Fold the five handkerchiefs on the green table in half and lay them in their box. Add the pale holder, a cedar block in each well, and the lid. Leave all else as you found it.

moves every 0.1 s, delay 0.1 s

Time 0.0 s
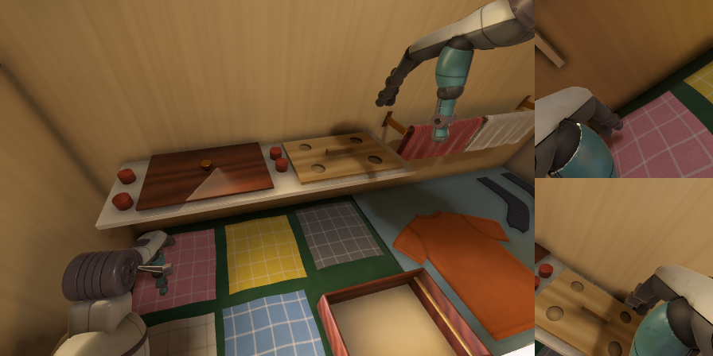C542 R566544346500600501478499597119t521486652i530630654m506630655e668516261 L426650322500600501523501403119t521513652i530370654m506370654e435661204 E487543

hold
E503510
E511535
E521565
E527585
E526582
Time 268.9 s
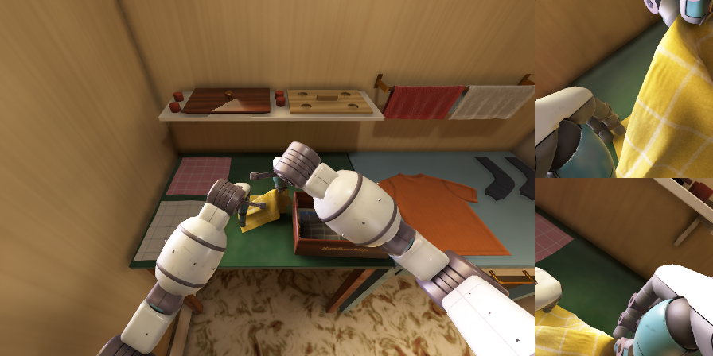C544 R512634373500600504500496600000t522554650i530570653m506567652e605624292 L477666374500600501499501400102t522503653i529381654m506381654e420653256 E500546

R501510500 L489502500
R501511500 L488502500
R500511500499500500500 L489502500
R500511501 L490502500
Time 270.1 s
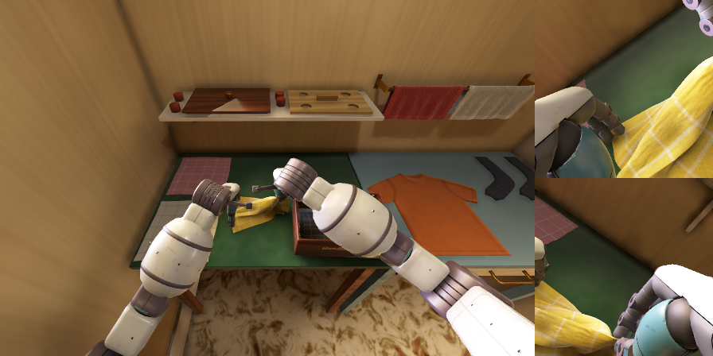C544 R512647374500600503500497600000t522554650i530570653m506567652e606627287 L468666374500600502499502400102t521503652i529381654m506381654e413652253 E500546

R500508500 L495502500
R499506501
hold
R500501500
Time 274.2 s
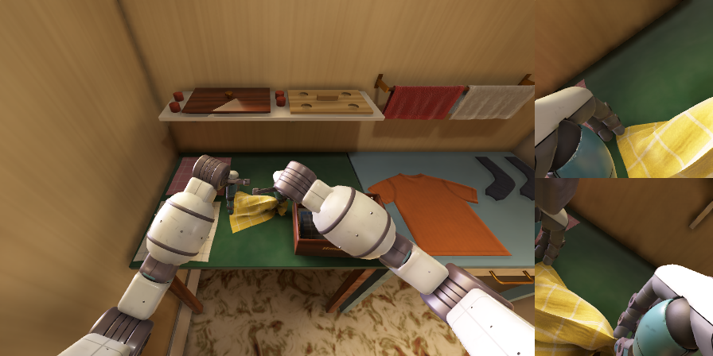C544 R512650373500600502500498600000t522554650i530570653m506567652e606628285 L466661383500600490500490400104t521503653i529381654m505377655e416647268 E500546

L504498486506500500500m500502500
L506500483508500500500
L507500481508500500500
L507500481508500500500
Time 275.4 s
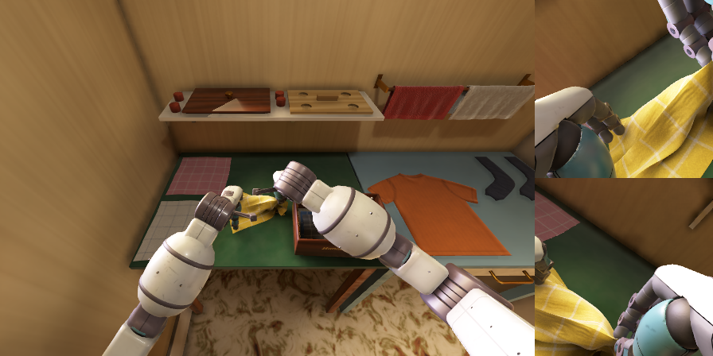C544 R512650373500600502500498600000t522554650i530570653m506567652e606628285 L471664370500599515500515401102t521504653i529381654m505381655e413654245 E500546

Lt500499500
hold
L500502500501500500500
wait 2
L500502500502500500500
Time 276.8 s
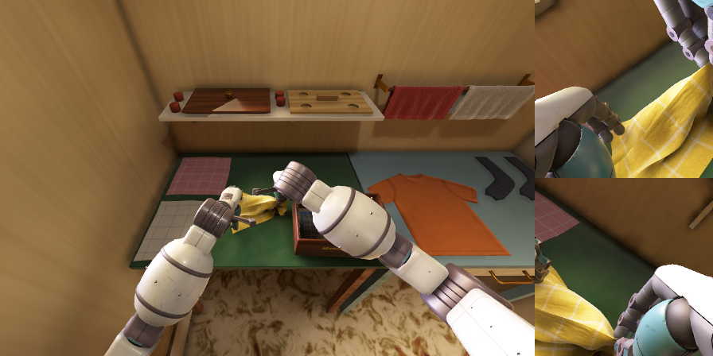C544 R512650374500600502500498600000t522554650i530570653m506567652e606628285 L471663369500598521500521402100t522502653i529381654m505381655e412655241 E500546

L496502493t499502500
L495502491e491499490
L495502490t499504500e490498489
L495503488e491499488
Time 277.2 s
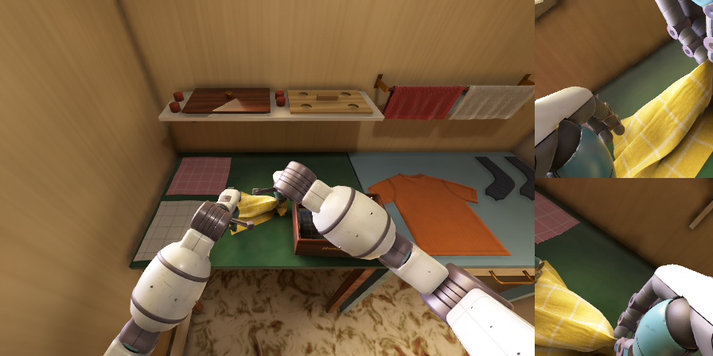C544 R512650373500600502500498600000t522554650i530570653m506567652e606628285 L470663367500598521500521402099t522500654i529381654m505381655e410654238 E500546

L495503487t498505499
L494503487
L494503487t498505499
L494503489t498505499
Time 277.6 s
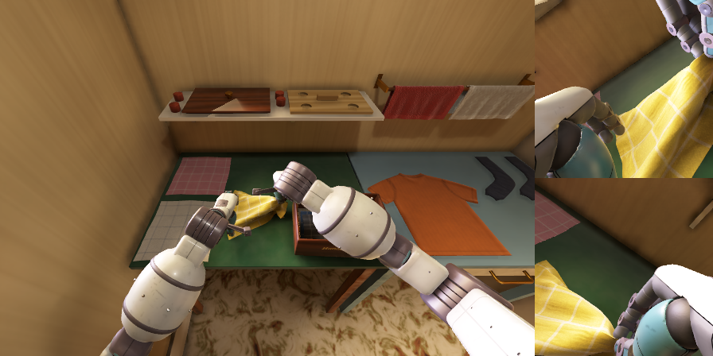C544 R512650373500600502500498600000t522554650i530570653m506567652e606628285 L468663362500598521500521402100t522501654i529381654m505381655e407654234 E500546

L495503492
L497503495t499505499
hold
hold
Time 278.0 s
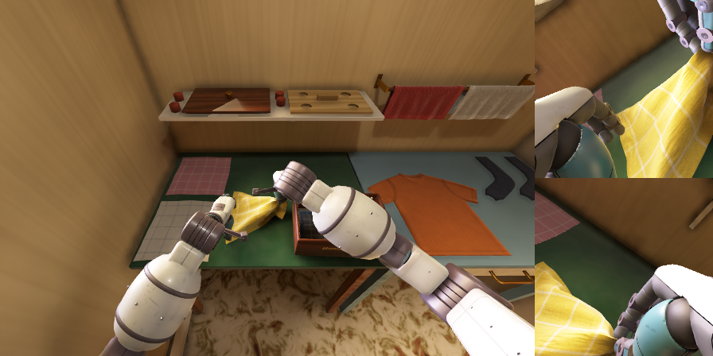C544 R512650373500600502500498600000t522554650i530570653m506567652e606628285 L466663359500598521500521402101t521502654i529381654m505381655e406654231 E500546

hold
Lt499505499
L500502499
L500499500t499506499
L499496501500500500500
L499492502499500500500t499503499
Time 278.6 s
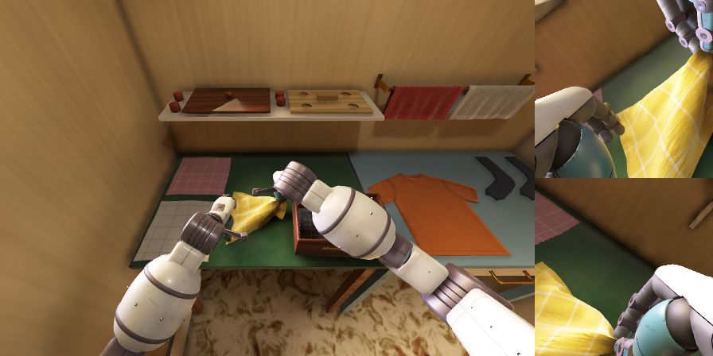C544 R512650373500600502500498600000t522554650i530570653m506567652e606628285 L466663358500598521500521402105t521506653i529381654m505381655e406654230 E500546

L500490502498500500500t500496500i500504500m500502500
L501490503497500500500t501491501i500507500m500506500
L500492505497500500500t501488501i500510500m500509500
L500493507497500500500t500488500i500510500m500511500
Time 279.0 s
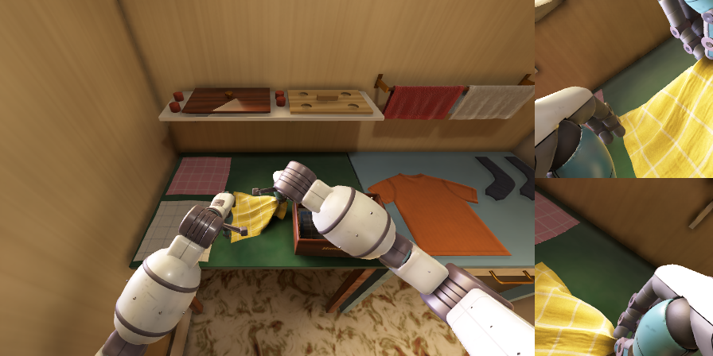C544 R512649373500600503500497600000t522554650i530570653m506567652e606628285 L466659359500598518500518402096t521502653i529386654m505385655e406654234 E500546

L500495507496500500500t500488500i500511500m500511500
L501495509496500500500t500489500i500511500m500511500
L501496510496500500500t500489500i500511500m500511500
L501496512496500501500t500489500i500505500m500506500
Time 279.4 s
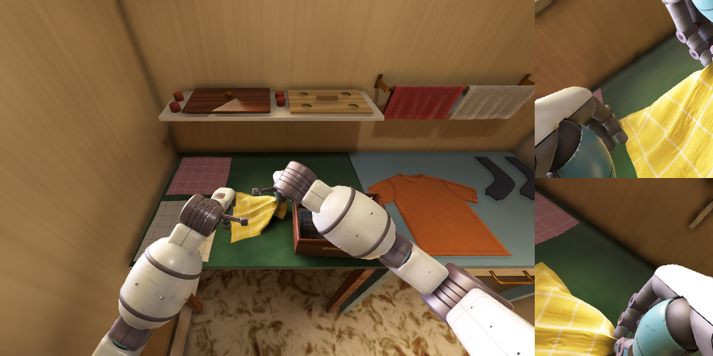C544 R512650373500600503500497600000t522554650i530570653m506567652e606628285 L466657362500599513500513401068t521487653i529400654m506399655e407653240 E500546

L501497512496500500500t500491500i500505500m500505500
L502497514496500500500t500498500m500504500
L501498515496500500500t500498500
L502497516496500500500t500497500i500502500
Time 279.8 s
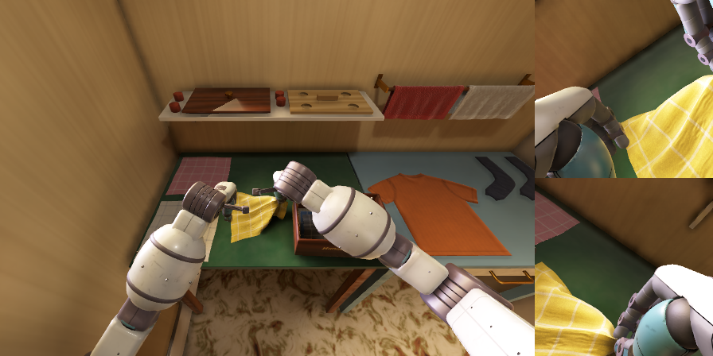C544 R512650373500600502500498600000t522554650i530570653m506567652e606628285 L467656367500600507500507400053t521479653i529406654m506406655e410652248 E500546

L501499514496500500500t500501500i501500500
L502499512t500501500
L501500508498500500500t500499500i501500500
L501500504t500499500i500501500
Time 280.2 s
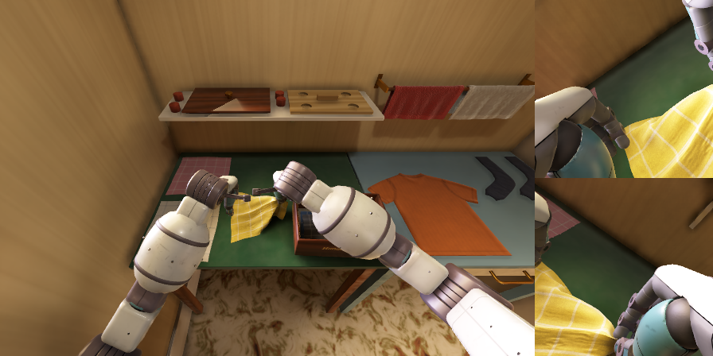C544 R512650373500600502500498600000t522554650i530570653m506567652e606628285 L467655373500600503500503400052t521479653i530406654m506407655e412651256 E500546

hold
L500500500
hold
Lt500501500i500499500m500499500
L501501499t500504500i500495500m500496500
L502501498m500495500
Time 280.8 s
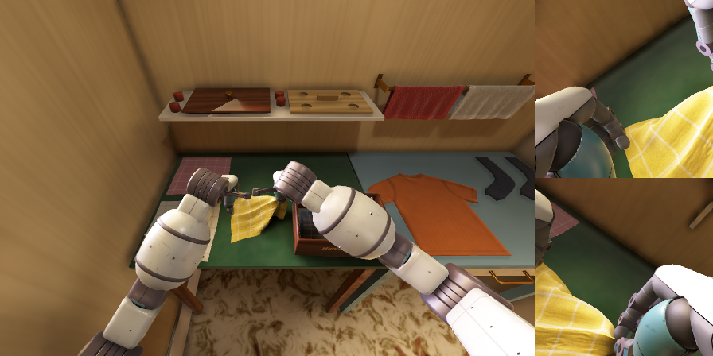C544 R512650373500600502500498600000t522554650i530570653m506567652e606628285 L467655373500600502500502400050t521478653i530407654m506407655e413651257 E500546

L504502497
L506503496500499500500t500502500
L507505495500498500500
L507505494
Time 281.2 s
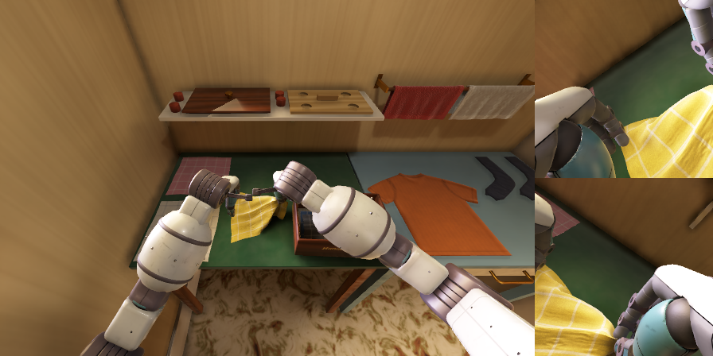C544 R512650373500600502500498600000t522554650i530570653m506567652e606628285 L469656372500600502501502400058t521481653i530403654m506402655e414651257 E500546

L505506495500498500500
L505506496
L505507496500498500500
L504507497
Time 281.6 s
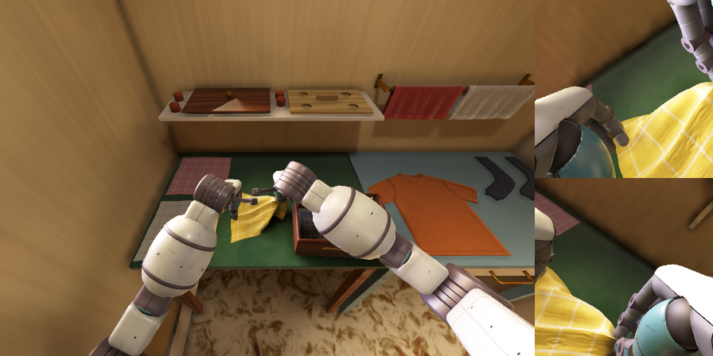C544 R512650373500600502500498600000t522554650i530570653m506567652e606628285 L471658370500600502503502400059t521482653i530403654m506402655e416653254 E500546

L503507497500498500500e500501496
L503508498500498500500
L502509498500498500500
L502510499500498500500
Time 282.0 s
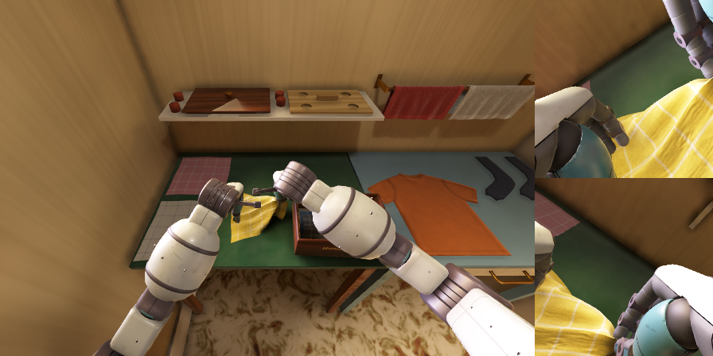C544 R512650373500600502500498600000t522554650i530570653m506567652e606628285 L473661369500600502506502400059t521482653i530403654m506402655e416653253 E500546

L501509499
L501508500
L500506500
L500505500
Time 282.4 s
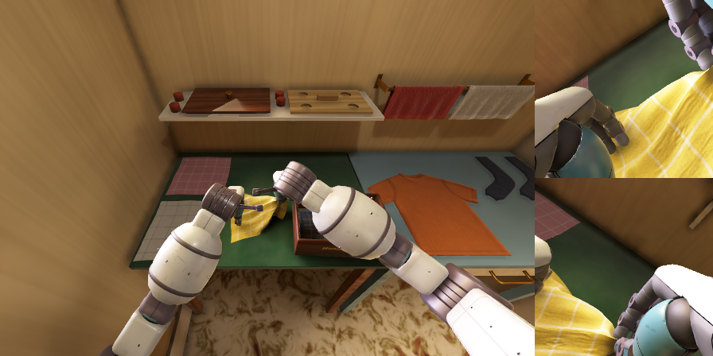C544 R512650373500600502500498600000t522554650i530570653m506567652e606628285 L473665369500600502508502400059t521482653i530403654m506402655e417654251 E500546

hold
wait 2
Lt500499500
Lt500494500i500503500m500502500
Lt501490499i500506500m500504499
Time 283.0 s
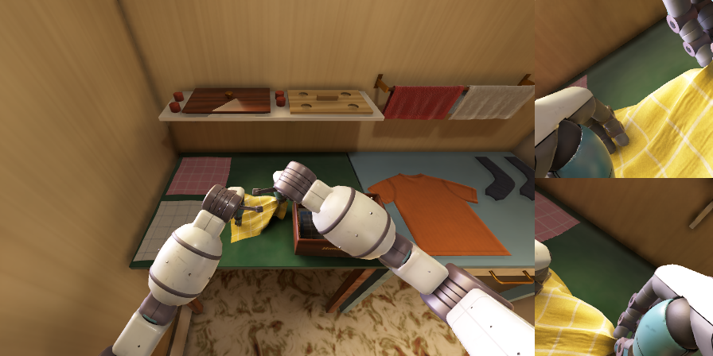C544 R512650373500600502500498600000t522554650i530570653m506567652e606628285 L473666369500600502508502400059t521482653i530403654m506402655e417654251 E500546

Lt501487498i500508499m500505499
Lt501485498i500509499m500506499
Lt500491499
Lt500496500m500504500
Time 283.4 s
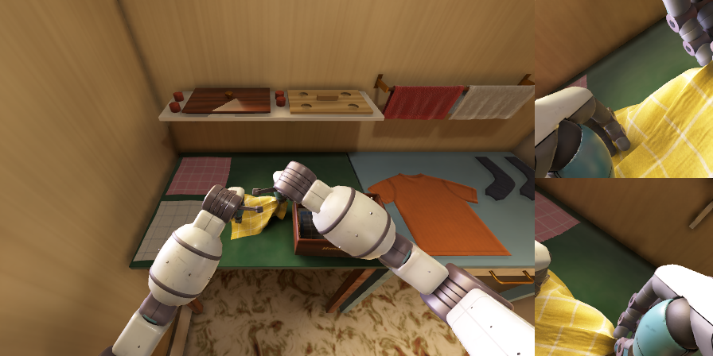C544 R512650373500600502500498600000t522554650i530570653m506567652e606628285 L473666369500600502508502400037t522467651i530412654m506408654e417654250 E500546

Lt500501500m500503500
Lt500501501
Lt500504501i500499501
Lt499506502i500497501m500500501
Lt499507501
L500501500t499504501i500501501m500501501
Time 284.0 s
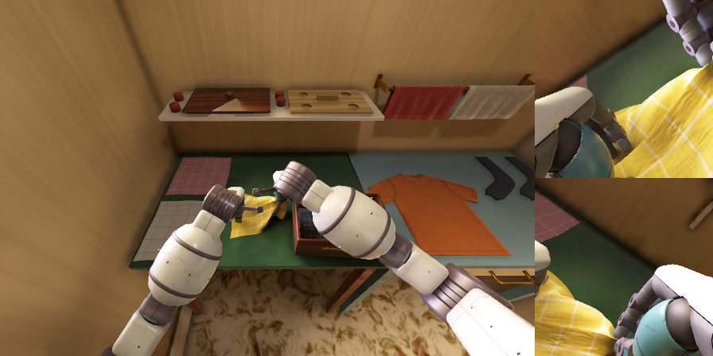C544 R512650373500600502500498600000t522554650i530570653m506567652e606628285 L473666369500600502508502400035t522468652i530413654m506411654e417654250 E500546

Lt500499500i500501500m500501500
Lt500494499i500504499m500501499
Lt501490499i500505499m500503499
Lt501488498i500506499
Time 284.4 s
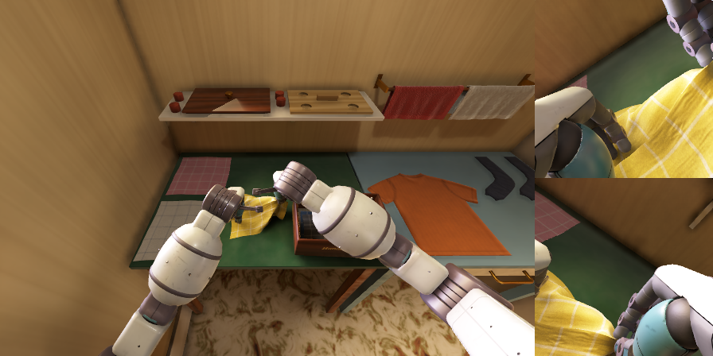C544 R512650373500600502500498600000t522554650i530570653m506567652e606628286 L473666369500600502508502400036t521469653i530414654m506412654e417654251 E500546

Lt501485496i500508498m500505499
Lt501490497
Lt500498500i500502500
Lt499505502i500498501m500500501
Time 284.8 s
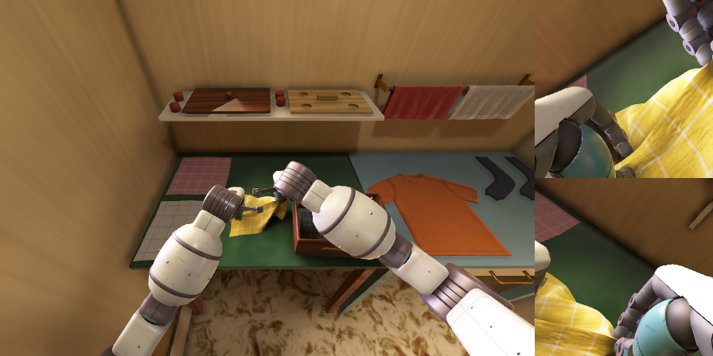C544 R512650373500600502500498600000t522554650i530570653m506567652e606628285 L473666369500600502508502400014t523454650i530422652m506417653e417654250 E500546

Lt499507503i500497502
Lt499512503i500496502
Lt500512502i500495501m500498501
Lt500512501
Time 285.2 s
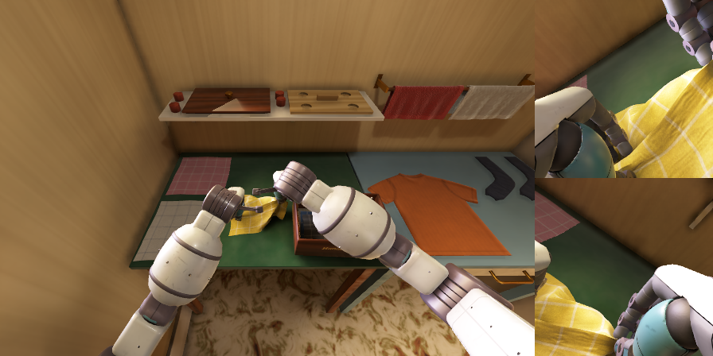C544 R512650373500600502500498600000t522554650i530570653m506567652e606628285 L473666369500600502508502400021t522460652i530419654m506417654e417654250 E500546

Lt500510501
hold
hold
hold
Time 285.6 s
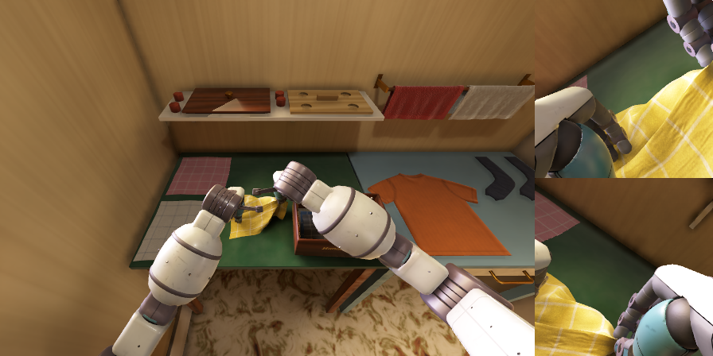C544 R512650373500600502500498600000t522554650i530570653m506567652e606628285 L473666369500600502508502400034t521470653i530415654m506415655e417654251 E500546

Lt500502500i500501500m500501500
Lt500496500i500504500m500505500
Lt500495500
Li500505500m500505500
Lt500494500i500505500m500505500
Li500505500m500505500
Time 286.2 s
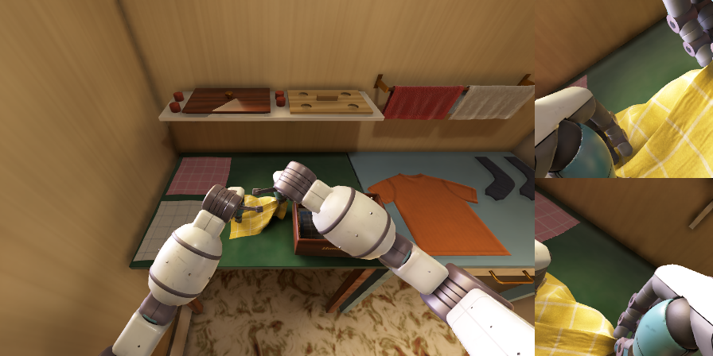C544 R512650374500600502500498600000t522554650i530570653m506567652e606628286 L473666369500600502508502400026t521468653i530420655m506421655e417654251 E500546

Lt500494500i500505500m500506500
Lt500494500i500505500m500506500
Lt500493500i500505500m500506500
Lt500492499i500505500m500506500
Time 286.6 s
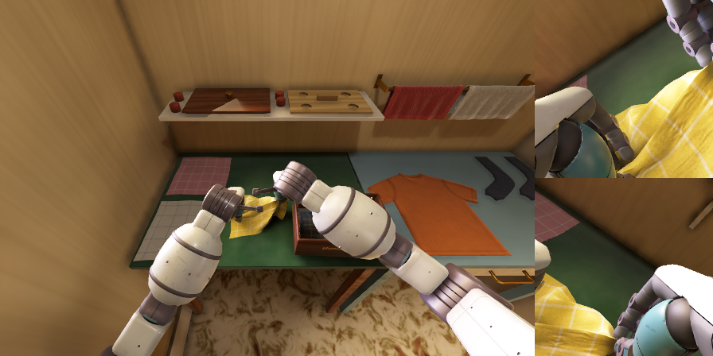C544 R512650374500600502500498600000t522554650i530570653m506567652e606628286 L473666369500600501508501400016t521464654i530426655m506428655e417654251 E500546

Lt500492499i500505500m500506500
Lt500492499i500505500m500506500
Li500506499m500506499
Lt500493499i500507499m500505499
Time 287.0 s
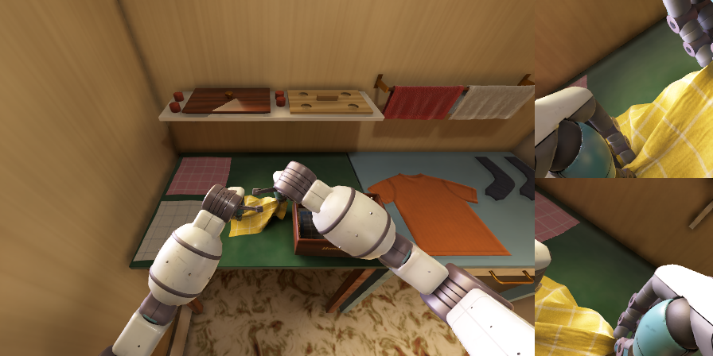C544 R512650374500600502500498600000t522554650i530570653m506567652e606628286 L473666369500600502508502400004t521458654i530431655m506435655e417654251 E500546

Lt500498499i500506499
Li500505500
Lt501491498i499505498m500503499
Lt502481494i499510495m501505497
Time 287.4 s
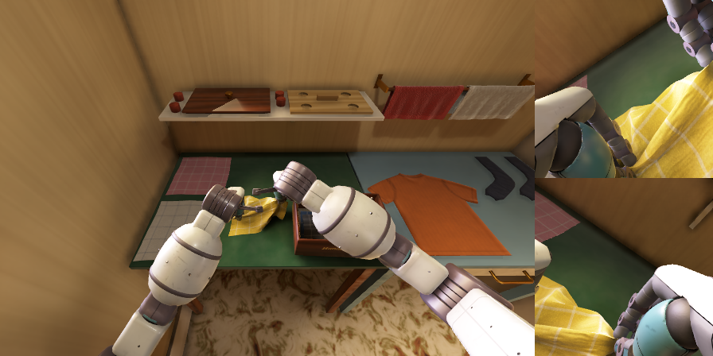C544 R512650373500600502500498600000t522554650i530570653m506567652e606628285 L473666369500600502508502400000t521457653i530436655m506438654e417654251 E500546

Lt503472490i499515493m501508496
Lt503473490i499516493
Lm501508496
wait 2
Lt503474490
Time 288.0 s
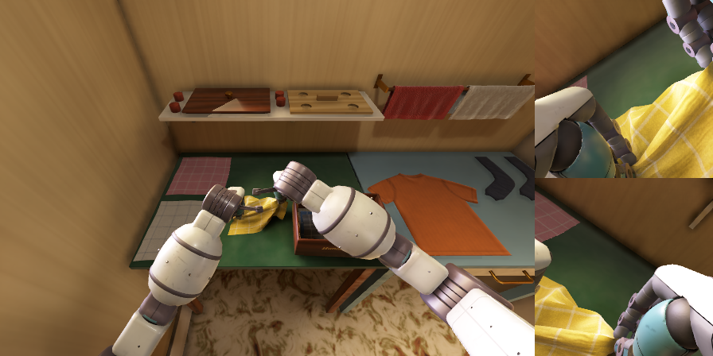C544 R512650374500600502500498600000t522554650i530570653m506567652e606628286 L473666369500600502508502400000t522453653i530435655m507439654e417654251 E500546

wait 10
L499501501
L499498501
L498495502500501500500i499518492
L498492502500502500500
L497490502500503500500
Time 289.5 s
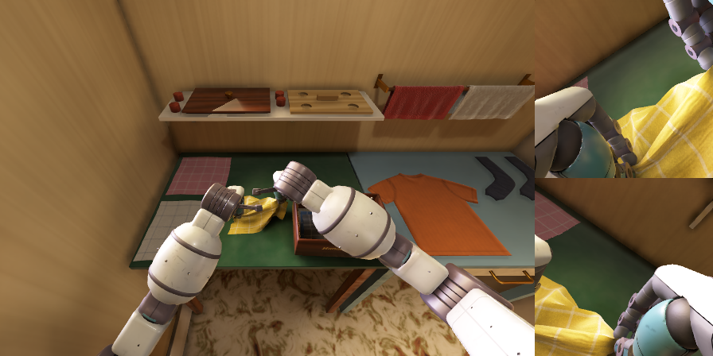C544 R512650373500600502500498600000t522554650i530570653m506567652e606628285 L473664369500600502507502400000t522452653i533436655m507440654e417654251 E500546

L497489502
L496490503500502500500i495516493m500508496
L497491503500502500500
L497493502500502500500
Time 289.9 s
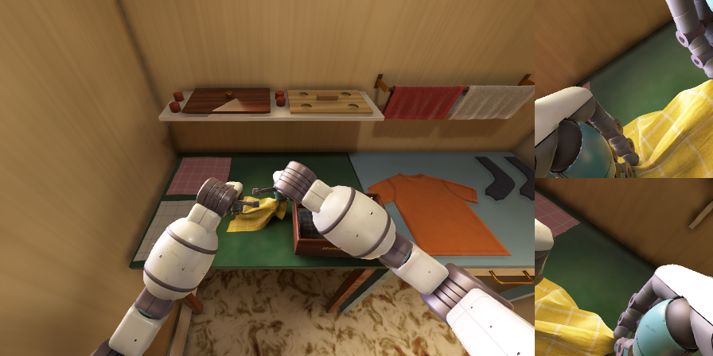C544 R512650373500600502500498600000t522554650i530570653m506567652e606628285 L472660370500600502503502400000t522451653i533437655m506440654e416653253 E500546

L498495502
Lt503475490
hold
L500500500
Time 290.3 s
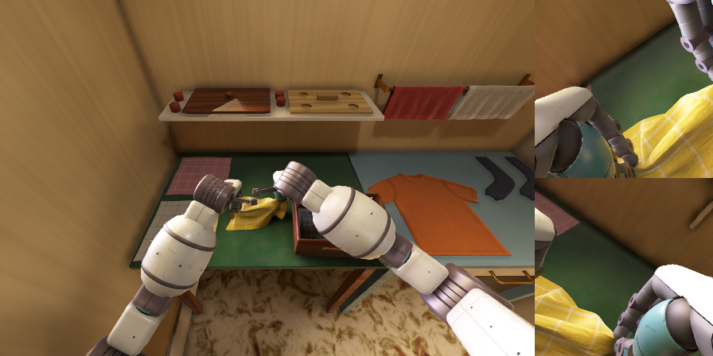C544 R512650373500600502500498600000t522554650i530570653m506567652e606628285 L471658371500600502502502400000t522451653i533437655m506441654e415652255 E500546

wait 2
R500498500 L498496501500501500500
R500496500 L496491502500502500500
R500493500500499500500 L494485504501503500500
R500491500500498500500 L494481504
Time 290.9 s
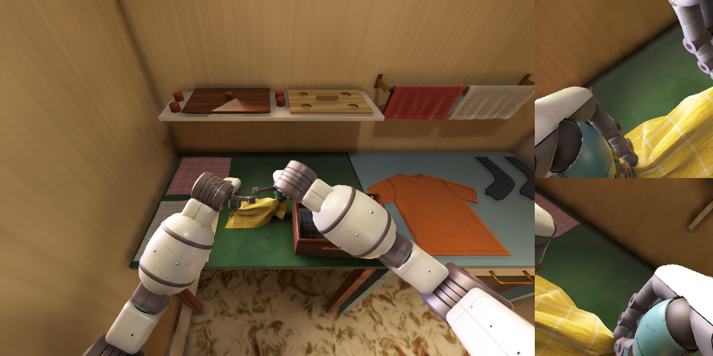C544 R512649373500600502500498600000t522554650i530570653m506567652e606628286 L470656371500600502500502400000t522451653i533437655m506441654e414652256 E500546

R500488500 L496477503500502500500
R500486500 L498475503
R500484500501500500500 L499475502500501500500
R500482500e501493508 L499475502
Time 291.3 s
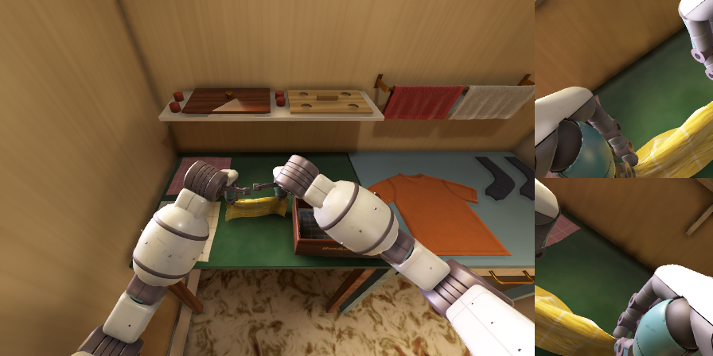C544 R512644373500600503498497600000t522554650i530570653m506567652e606627287 L468647373500600503498503400000t522451653i533437655m506441654e412650260 E500546

R500481500 L499474501501500500500
R500480500 L500473501
R500480500501500500500 L500475501
R500479499 L500476501
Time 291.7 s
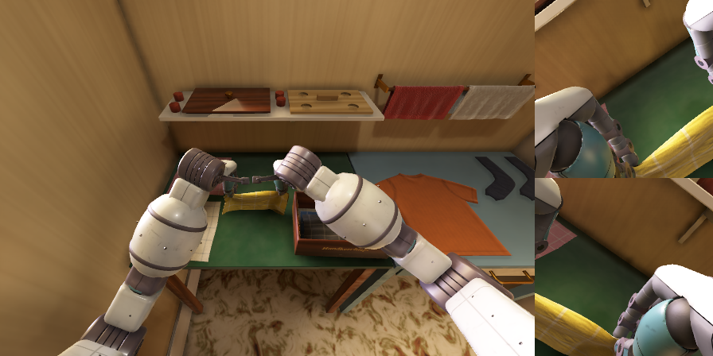C544 R512636373500600504498496600000t522554650i530570653m506567652e606624290 L468636373500600504498504400000t522451653i533437655m506441654e413648266 E500546

R500483499 L500482500500500500500
R500487500 L500486500501500500500
R500493500 L500493500
R500497500
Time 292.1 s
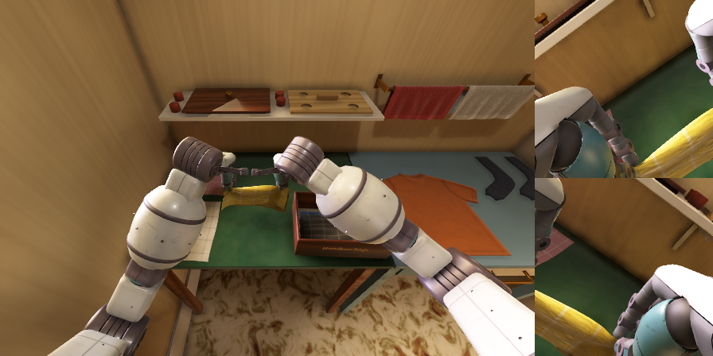C544 R512629373500600505498495600000t522554650i530570653m506567652e606623293 L468629373500600505498505400000t522451653i533437655m506441654e414646270 E500546

L500500500
hold
hold
hold
